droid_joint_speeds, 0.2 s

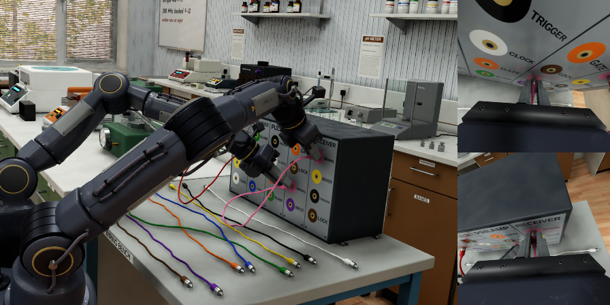R joints 13 41 51 63 -62 56 -143, 699 -154 219, 69 15 -71, 1 -98 -20, 12. L joints -9 52 28 69 -66 31 -106, 696 -56 114, 70 -35 -63, 1 -87 50, 12. Torso joints 438. Base. Camera -158 -1134 496, 52 83 -22, 85 -52 7

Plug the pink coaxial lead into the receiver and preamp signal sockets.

[0.02, 0.08, 0.11, -0.07, -0.12, 0.06, 0.00, 1.00, 0.01, 0.05, 0.03, -0.08, 0.03, 0.01, -0.08, 1.00, 0.003, -0.003, 0.000, 0.00]
